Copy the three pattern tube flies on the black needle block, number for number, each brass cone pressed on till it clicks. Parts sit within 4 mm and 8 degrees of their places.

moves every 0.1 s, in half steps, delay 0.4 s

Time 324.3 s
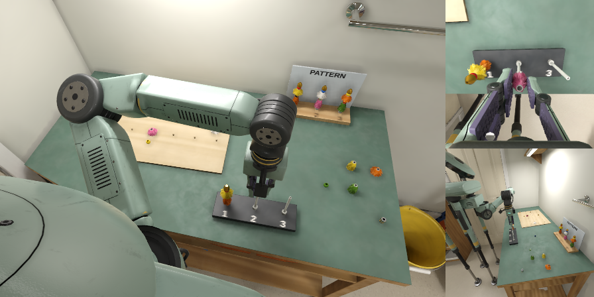C555 R521648326500600500598500478021e434597348

R499500498
R501500498
hold
hold
hold
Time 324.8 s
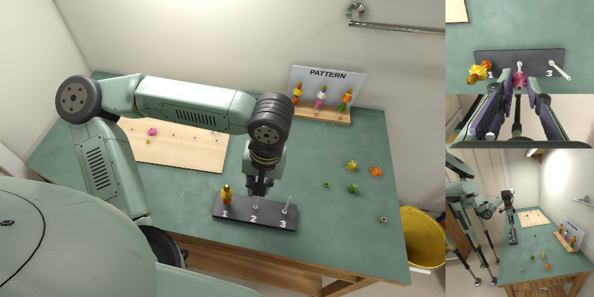C555 R520648326500600500598500478021e433597347

R500534500
R500568500e500520506
R500582500
R500576500
R500560500
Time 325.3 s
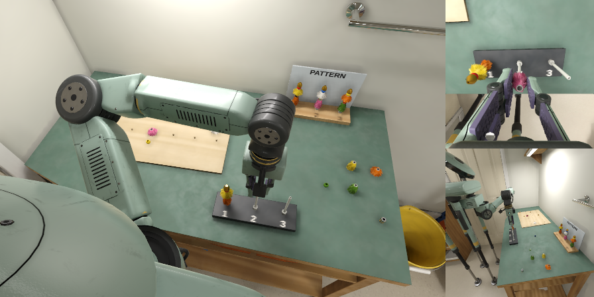C555 R520648326500600500598500478021e433597347

R500540500
R500522500
R500512500
R500506500
hold
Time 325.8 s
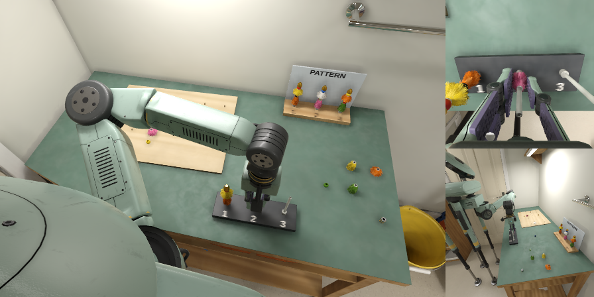C555 R520667326500600500598500478021e433603350

hold
R500502500500500500515
R500502500500500500514
hold
hold
hold
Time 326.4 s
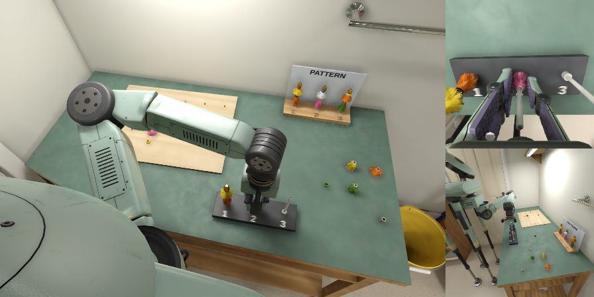C555 R520669326500600500598500478021e433605350

hold
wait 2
R500486500
R500468500
R500446500
R500430500
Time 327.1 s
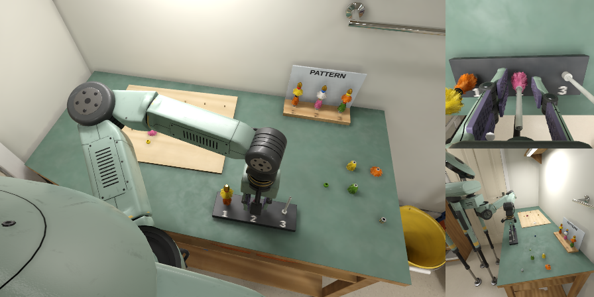C555 R520670326500600500598500478035e433605350

R500420500
R502418499
R512422499
R526426497501500502487
R557446495e574482520
